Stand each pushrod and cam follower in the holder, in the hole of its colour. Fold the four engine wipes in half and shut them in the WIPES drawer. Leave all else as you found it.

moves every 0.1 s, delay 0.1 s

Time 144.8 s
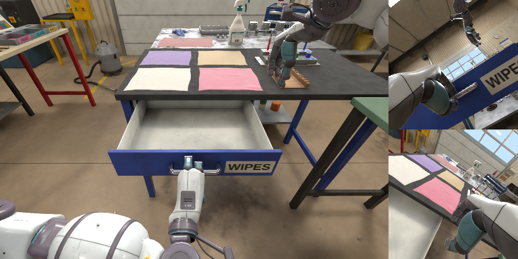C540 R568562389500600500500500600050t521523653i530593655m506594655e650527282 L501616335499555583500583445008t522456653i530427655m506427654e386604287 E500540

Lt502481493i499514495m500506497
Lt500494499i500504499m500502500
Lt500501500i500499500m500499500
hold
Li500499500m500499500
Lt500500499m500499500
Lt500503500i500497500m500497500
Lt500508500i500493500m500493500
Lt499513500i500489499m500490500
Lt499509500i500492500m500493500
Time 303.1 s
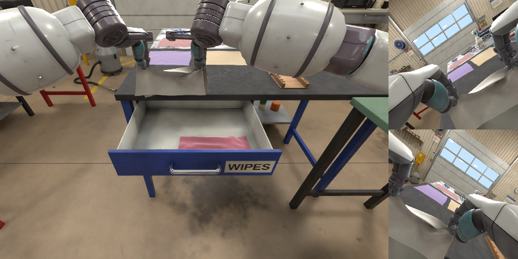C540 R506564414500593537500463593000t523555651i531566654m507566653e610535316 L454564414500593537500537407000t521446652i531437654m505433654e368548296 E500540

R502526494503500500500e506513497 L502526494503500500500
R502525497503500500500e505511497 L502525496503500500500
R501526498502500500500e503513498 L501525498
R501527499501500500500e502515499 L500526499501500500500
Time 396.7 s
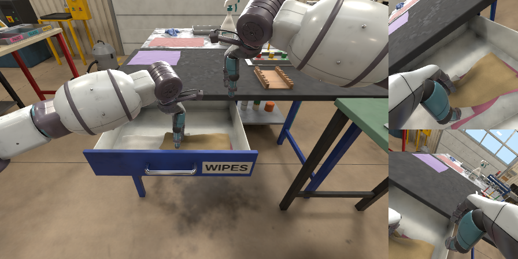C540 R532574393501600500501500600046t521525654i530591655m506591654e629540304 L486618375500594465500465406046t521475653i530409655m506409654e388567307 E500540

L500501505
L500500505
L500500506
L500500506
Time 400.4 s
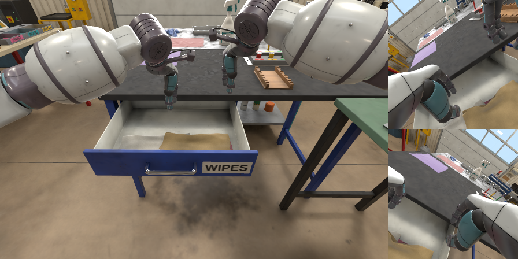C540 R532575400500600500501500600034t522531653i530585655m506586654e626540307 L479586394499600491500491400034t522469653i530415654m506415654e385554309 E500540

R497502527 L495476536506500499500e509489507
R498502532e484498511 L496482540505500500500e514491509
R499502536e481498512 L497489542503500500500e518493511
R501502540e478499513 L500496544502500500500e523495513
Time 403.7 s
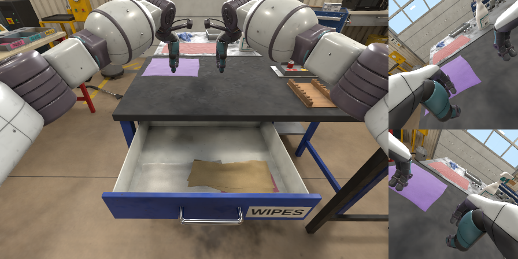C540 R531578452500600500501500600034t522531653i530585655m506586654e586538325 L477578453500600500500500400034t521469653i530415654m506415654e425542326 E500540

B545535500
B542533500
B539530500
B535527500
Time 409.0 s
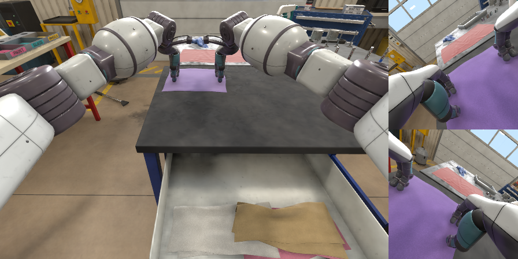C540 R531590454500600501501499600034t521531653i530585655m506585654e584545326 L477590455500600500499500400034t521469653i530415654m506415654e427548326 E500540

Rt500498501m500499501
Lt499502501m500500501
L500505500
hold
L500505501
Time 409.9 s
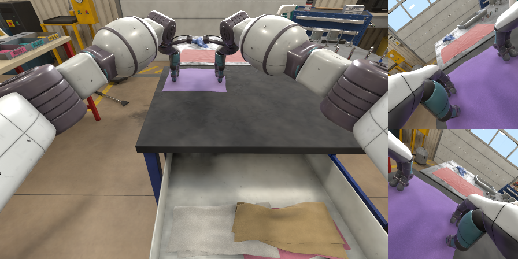C540 R531590454500600500501500600034t521531654i530585655m506585655e584545326 L477590455500600500499500400034t521469653i530415654m506415654e428548326 E500540

hold
hold
Rt500503500i500496500m500497500 Lt500496500i500502500m500503500
R500504501500500500500t500505500i500495500m500496500 Lt500495500i500504500m500505500
R500505501t500506500i500494500m500496500 Lt500494500
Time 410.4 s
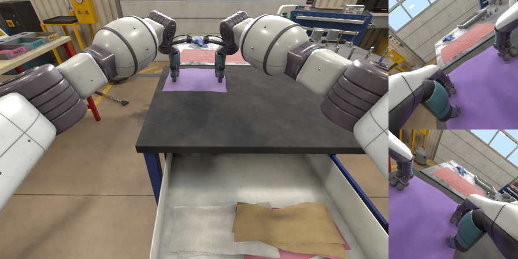C540 R531590454500600500501500600036t521530653i530586655m506585654e584545326 L477590455500600499499499400033t521469654i530415654m506415654e428548326 E500540

Rt500506500i500493500m500496501 L500504501t500493499i500504500m500505500
Ri500493499m500496500 Lt500493499i500504500m500505500
Rt500507499i500495499m500495500 L500505502500500500500t500493499i500504500m500505500
Rt500506500i500498499m500494500 Li500504500m500505500
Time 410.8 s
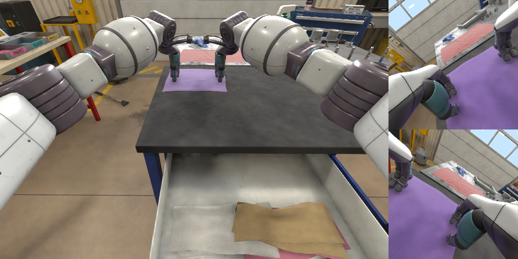C540 R531590454500600501501499600026t521535654i530582656m506580655e584545326 L477590455500600499499499400024t521465654i530420654m506421654e428548326 E500540

Rm500495500 Lt500493499i500504500m500505500
Rt500505500m500495500 Lt501494499i500504500m500505500
Rt500507499m500499499 Lt501494500i500505500m500505500
Rt500508499 Lt500495500i500505500m500505500
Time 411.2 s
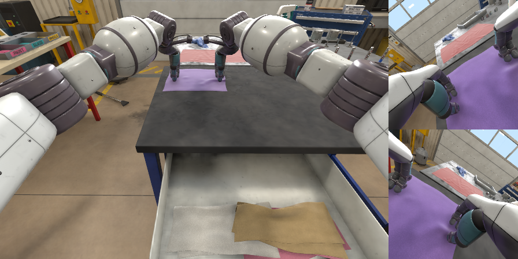C540 R531590454500600501501499600019t521538654i530580655m506576655e584545326 L477590455500600499499499400013t521460653i530425655m506428655e428548326 E500540

Lt500496500i500506500m500505500
R501505501t500508499 L499506500t500494500i500507500m500506500
Rt500508499 Lt500494500i500508499m500506500
Rt500508499 Lt500494500i500510499m500506500
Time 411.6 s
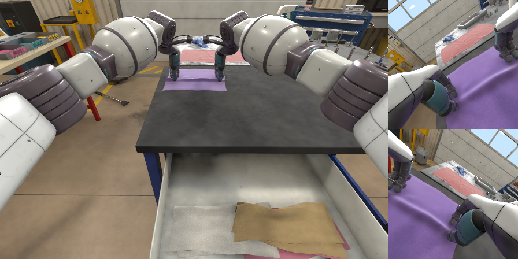C540 R531590454500600500501500600016t521541654i530580655m506576654e584545326 L477590456500600500499500400006t521457654i530426656m506433655e428548327 E500540

L500506501t500493499i500506498
Rt500508499 Lt500492499
Lt500493498i500509497m500502499
Rt500508499 L500506500499500500500t500489496i500513496m500503498
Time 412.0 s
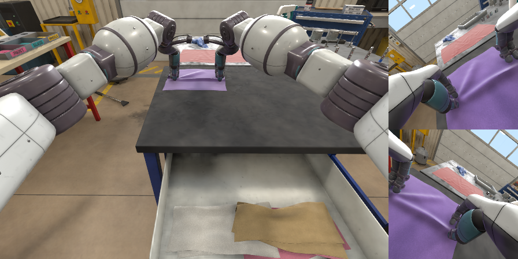C540 R531590454500600500501500600013t521545654i530580655m506576654e584545326 L477590456500600500499500400000t522453654i530429656m506439655e428548327 E500540

Rt500508499 Lt501484494i499516495m501505497
Rt500508499 L500506501
Rt501509497i500496499m500498500
Rt501513495i500493498m500497499
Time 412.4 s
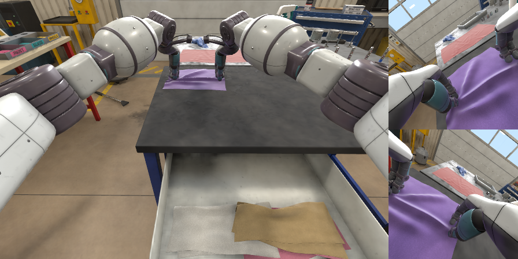C540 R531590454500600500501500600008t521549655i530580655m506576654e584545326 L477590456500600500499500400000t523449653i529433655m506442653e428548327 E500540

Rt501515494i500491498m500496499
hold
Rt501508497
hold
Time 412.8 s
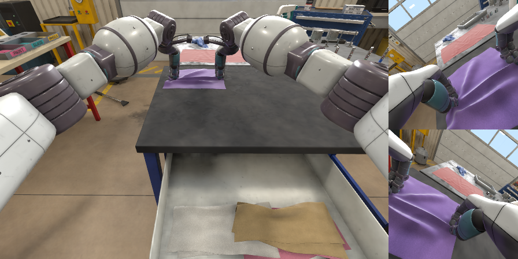C540 R531590454500600501501499600000t521559651i530575654m506572653e584545326 L477590455500600499499499400000t523449653i529433655m507443653e428548326 E500540

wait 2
R500503501 L499505501
R500501501 L499504501
R500500501 L499502500
R500498501m500499500 L499500500
R499495500t501504499 L500498500
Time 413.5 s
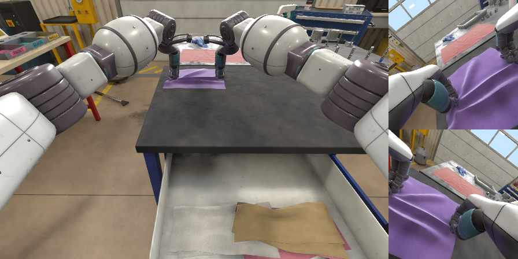C540 R531590454500600501501499600000t521561650i530573653m506572653e584545325 L477590455500600499499499400000t523449653i529433655m507443653e428548326 E500540

R499492500 L501495500
R499492500 L501492500
R499492500m500498499 L501492500
R499493500 L501493500
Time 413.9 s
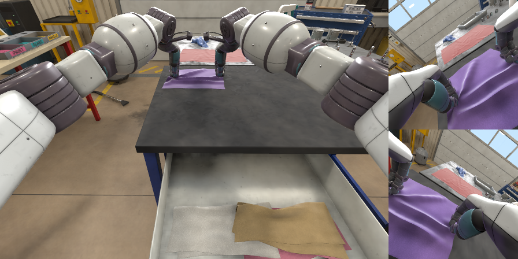C540 R531587454500600500501500600000t521561650i530574654m506572654e584544325 L477587455500600499499499400000t522449653i529434655m507443652e428547326 E500540

R499495500t500494503i499500501m500499501 L500495500
Rt500491503i499498501m500497501
hold
Rt501495501i500495500m500495500
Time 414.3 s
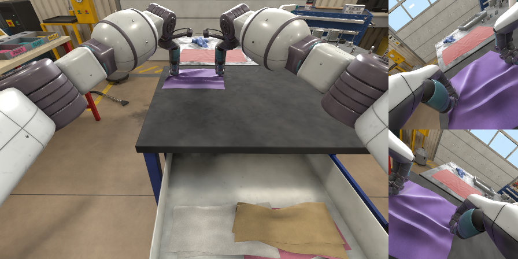C540 R530585454500600500501500600000t521557652i530574655m506571654e584543325 L477585455500600499499499400000t522449653i529434655m507443652e429546326 E500540

Rt501494500i500495500m500499500 L500500500
R500499500t501492500i500499500m500503500 L500498500
R500497500t500489500i500505500m500508500 L500497500
R500494500t500488500i500509500m500511500 L500494500
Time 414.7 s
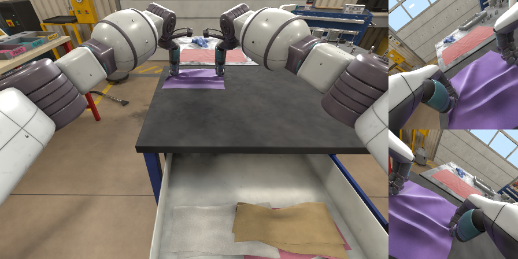C540 R530585454500600500501500600000t522549653i529569655m506568654e584543325 L477585455500600499499499400000t522449653i529434655m507443652e429546326 E500540

R500493500t500488500i500511500m500511500 L500492500
R500494500t500488500i500512500m500511500 L500490500
R500495500t500491500m500509500 L500490500
R500497500 L500489500
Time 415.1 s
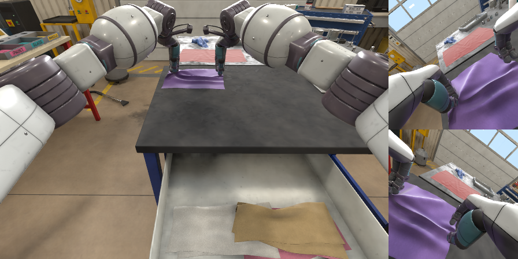C540 R530582454500600500501500600026t521535653i529581655m506581654e583541326 L477582455500600499499499400000t522449653i529434655m507443652e429544326 E500540

L500489500
L500489500
L500490500
R500500500 L500492500
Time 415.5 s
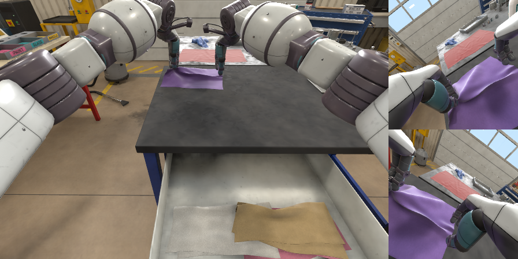C540 R530581454500600500501500600036t521530653i530586655m505587654e583541326 L477577455500600499499499400000t522449653i529434655m507443652e430542327 E500540

L500494500
L500496500
hold
hold
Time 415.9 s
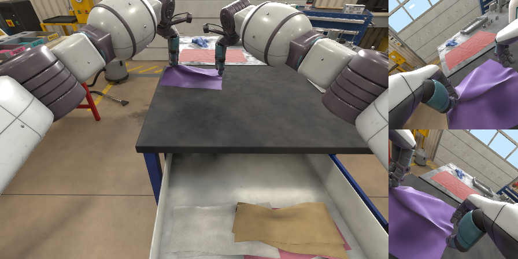C540 R530581454500600500501500600036t521530653i530586655m505587654e583541326 L477574455500600499499499400000t522449653i529434655m507443652e430540327 E500540

R499501500
R498501501
R496503502
R495504503
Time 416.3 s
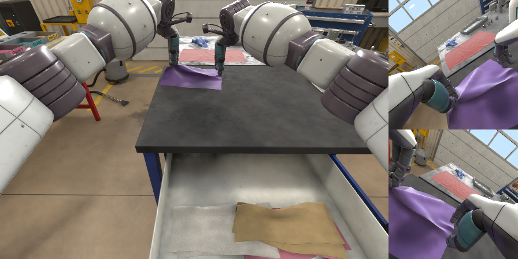C540 R529582454500600500501500600036t521530653i530586655m505587654e583541326 L477574455500600499499499400000t522449653i529434655m507443652e430540327 E500540

R494505504
R493505504
R492505504
R494506504
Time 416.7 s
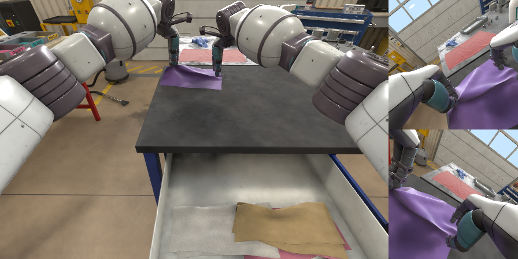C540 R527584456500600500501500600036t521530653i530586655m505587654e579542327 L477574455500600499499499400000t522449653i529434655m507443652e430540327 E500540

R497508502
R498510501
R499508500 L501500500
R500506500
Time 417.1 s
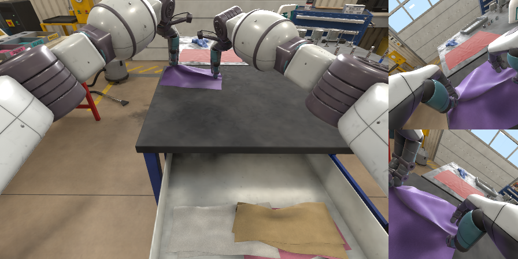C540 R525587457500600500501500600036t521530653i530586655m505587654e576543327 L477574455500600499499499400000t522449653i529434655m507443652e430540327 E500540

R500504500
R500503500
hold
R500501500
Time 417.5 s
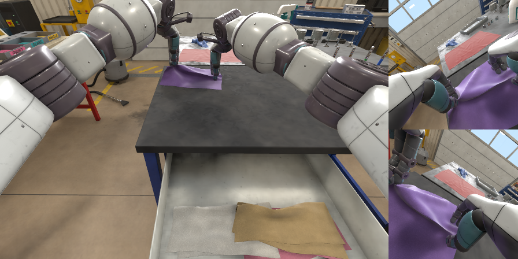C540 R525589457500600500501500600036t521530653i530586655m505587654e576544327 L477574455500600499499499400000t522449653i529434655m507443652e430540327 E500540

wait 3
R500501500
R500502500
R500502500
R500502500
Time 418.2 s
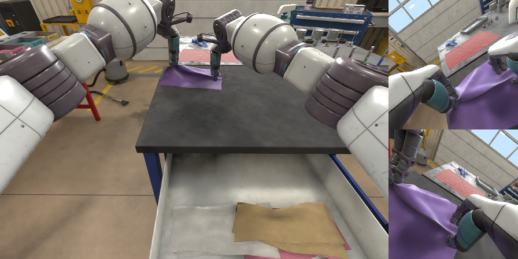C540 R525590457500600500501500600036t521530653i530586655m505587654e576545327 L477574455500600499499499400000t522449653i529434655m507443652e430540327 E500540

R500503500
R500503500
hold
Rm500499500
hold
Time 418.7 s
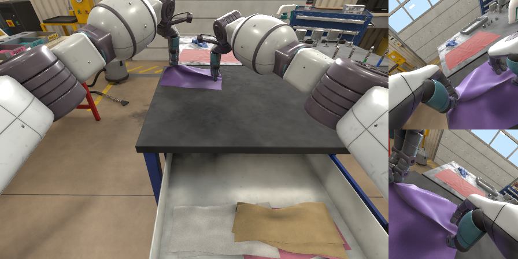C540 R525590457500600500501500600036t521530653i530586655m506586654e576545327 L477574455500600499499499400000t522449653i529434655m507443652e430540327 E500540

hold
hold
Rm501500501
Ri501500500
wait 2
Rt500503500i500496500m500496500
Rt500507500i499493500m499493500
Rt500510500m499494500
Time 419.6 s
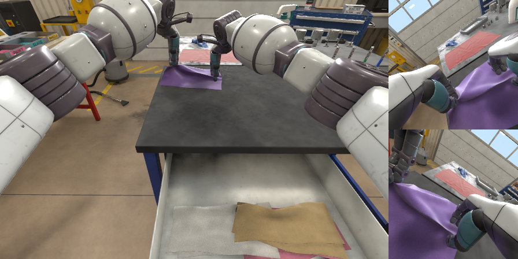C540 R525590457500600501501499600034t521530653i530584655m506585655e576545327 L477574455500600499499499400000t522449653i529434655m507443652e430540327 E500540

Rt500504500i500494500m500499499
Rt500504500i500495500
Rt500499500i500499500m500498499
Rt500504499i500497499m500496500
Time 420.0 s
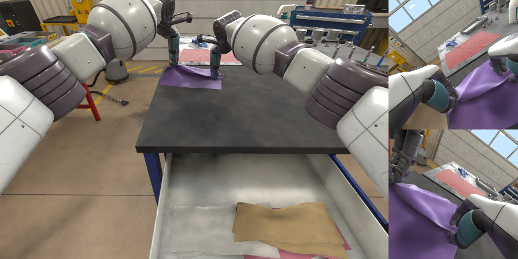C540 R525590457500600501501499600022t522538653i530578655m506583654e576545327 L477574455500600499499499400000t522449653i529434655m507443652e430540327 E500540

Rt501509497i500494497m500494499
Rt501512497i500492497m500494499
hold
hold
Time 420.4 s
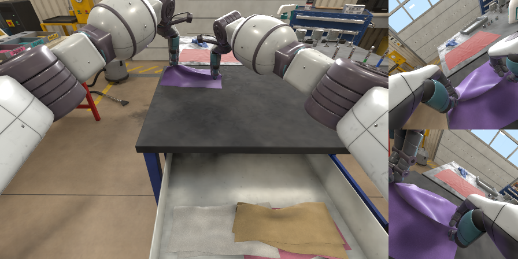C540 R525590457500600501501499600008t522547651i530572652m506578654e576545327 L477574455500600499499499400000t522449653i529434655m507443652e430540327 E500540

Ri500498500m500497499
Rt500502499i500498500
Ri500497500
Rt500502500m500498500
Rt500501500
hold
Rm500498500
R500500500t500500501i500499500
R500501500
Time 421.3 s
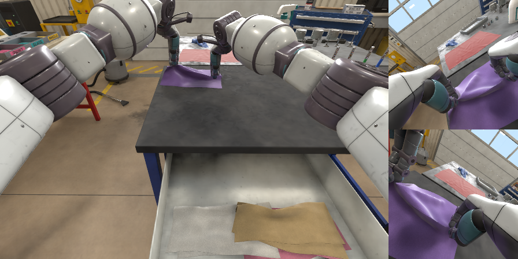C540 R525590457500600501501499600002t522550650i530569653m506575653e576545327 L477574455500600499499499400000t522449653i529434655m507443652e430540327 E500540

hold
Rt500501500i500498500m500498500
R500501500i500497500
hold
Rt500502499i500497499m500497499
R500501499i500497499
hold
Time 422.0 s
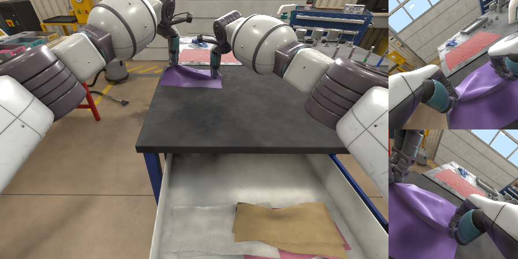C540 R525590457500600501501499600001t522550651i530569654m506573654e576545327 L477574455500600499499499400000t522449653i529434655m507443652e430540327 E500540

hold
Rt500502500
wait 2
R500500500i499496499
R500499500t500502499
R500497500m500499500
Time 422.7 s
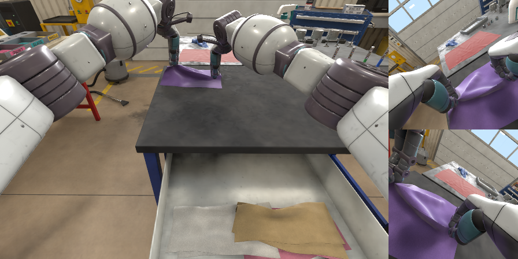C540 R525590457500600500501500600000t522550651i530569654m506572653e576545327 L477574455500600499499499400000t522449653i529434655m507443652e430540327 E500540

R500495500t500503499m500499500
R500493500
R500492500
R500492500
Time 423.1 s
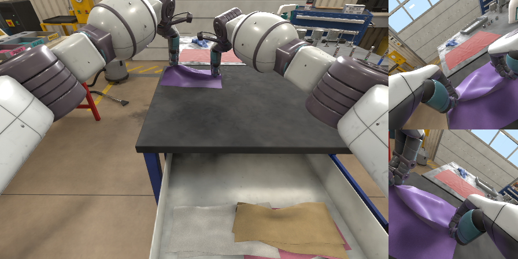C540 R525587457500600500501500600000t522550651i529568654m506571653e576544327 L477574455500600499499499400000t522449653i529434655m507443652e430540327 E500540

R500492501m500499500
R500492501
R499493500
Ri500496499
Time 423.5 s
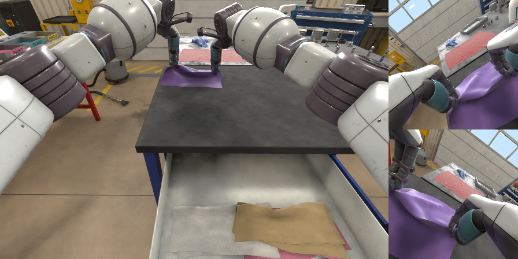C540 R525584457500600500501500600000t522550651i529568654m506570653e576542327 L477574455500600499499499400000t522449653i529434655m507443652e430540327 E500540

R500499500
hold
hold
Rt500504499
hold
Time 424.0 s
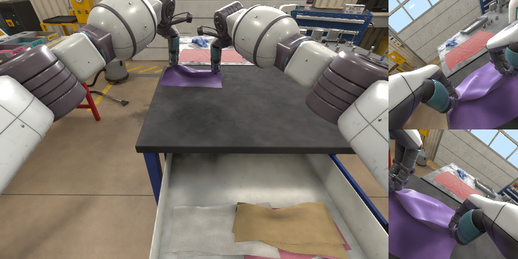C540 R525584457500600500501500600000t522550651i529567654m506570653e576542327 L477574455500600499499499400000t522449653i529434655m507443652e430540327 E500540

hold
hold
Rm500499500
hold
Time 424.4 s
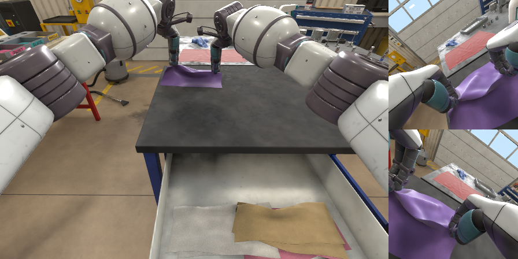C540 R525584457500600500501500600000t521551651i529568654m506570653e576542327 L477574455500600499499499400000t522449653i529435655m507443652e430540327 E500540

hold
hold
hold
hold
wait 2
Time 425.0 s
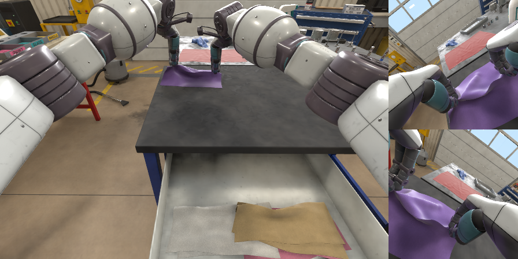C540 R525584457500600500501500600000t521551651i529567654m506569653e576542327 L477574455500600499499499400000t522449653i529435655m507443652e430540327 E500540

Ri500497499
hold
Rt500495502i500501501m500500501
R500499500t500498502i500498501m500498501
R500498500m500497501
Rt501502501m500496501
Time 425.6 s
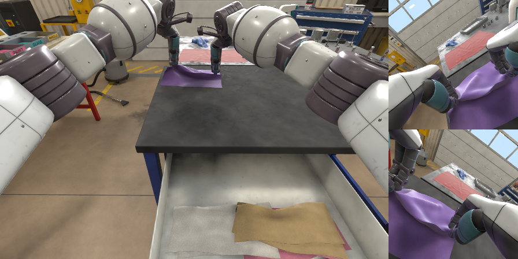C540 R525584457500600500501500600000t521549653i530567655m506568654e576542327 L477574455500600499499499400000t522449653i529435655m507443652e430540327 E500540

Rt501500500i500498499m501500500 L500499500
Rt501505498i500495498m500499499
R500499500t501503499i500497499m500501499 L500500500
Rt500495500i500506500m500507500 L500501500
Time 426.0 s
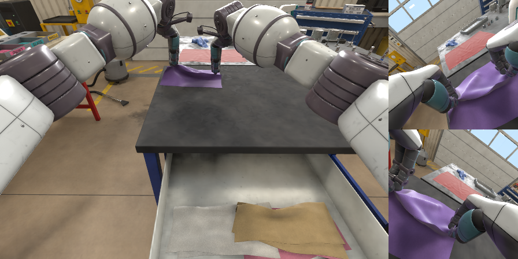C540 R525583457500600500501500600000t521550653i530565654m506566654e576542327 L477574455500600499499499400000t522449653i529435655m507443652e430540327 E500540

R500498500t500486501i500508499m500515501
Rt500483501i500515501m500515501
R500499500t500487500i500515500m500511500
Ri500511501m500505500
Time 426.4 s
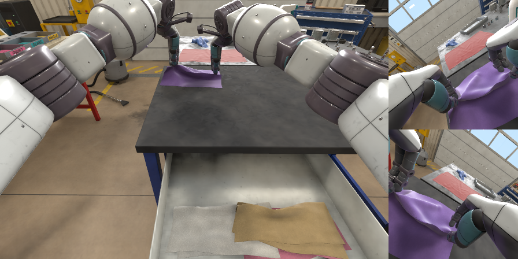C540 R525583457500600500501500600021t521536654i530576655m506580654e576541327 L477574455500600499499499400000t522449653i529435655m507443652e430540327 E500540

Ri500505500
hold
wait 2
R500501500
R500502500
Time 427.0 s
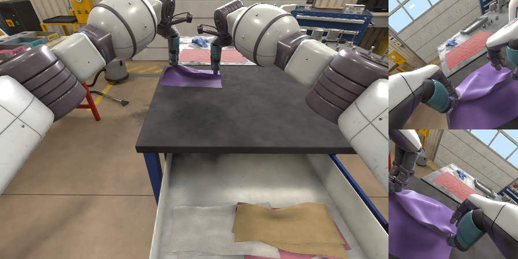C540 R525583457500600500501500600030t521533653i530583655m506583654e576541327 L477574455500600499499499400000t522449653i529435655m507443652e430540327 E500540

R501504499
R501505499
R501506499
R501507499
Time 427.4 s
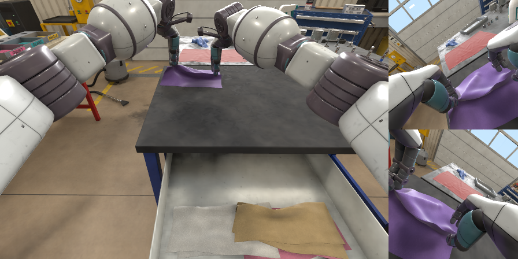C540 R525584456500600500501500600030t521533653i530583655m506583654e576542327 L477574455500600499499499400000t522449653i529435655m507443652e430540327 E500540

R501508500
R500508500
R500507500
R500506500
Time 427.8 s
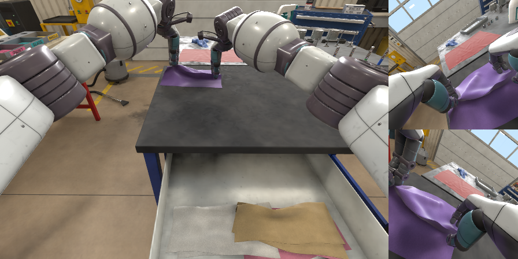C540 R526588456500600500501500600030t521533653i530583655m506583654e577544327 L477574455500600499499499400000t522449653i529435655m507443652e430540327 E500540

R500504500
R500502500
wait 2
R500501500t500504500i500496500m500497500
Rt500505500i500494500m500495500
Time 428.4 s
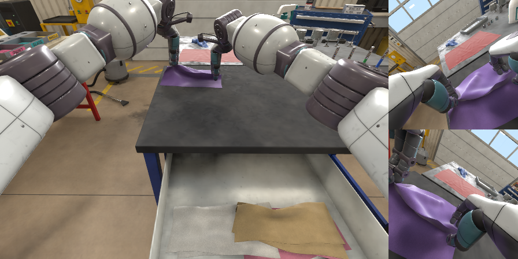C540 R526589456500600500501500600030t521533653i530583655m506583654e577545327 L477574455500600499499499400000t522449653i529435655m507443652e430540327 E500540

hold
Rt500504500i500494500m500495500
R500500500t500503500i500494500m500495500
Rt500503500i500494500m500495500
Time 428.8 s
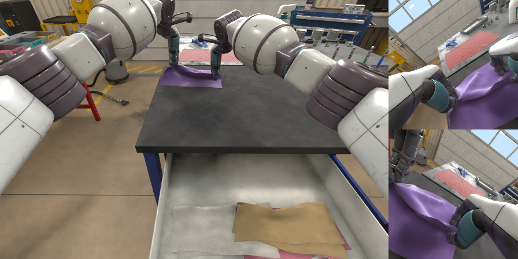C540 R526589456500600500501500600018t521538653i530576655m506578654e577545327 L477574455500600499499499400000t522449653i529435655m507443652e430540327 E500540

Rt500503500i500494500m500495500
Rt500504500i500494500m500495500
Rt500504500i500494500m500495500
Rt500504500i500493499m500495500
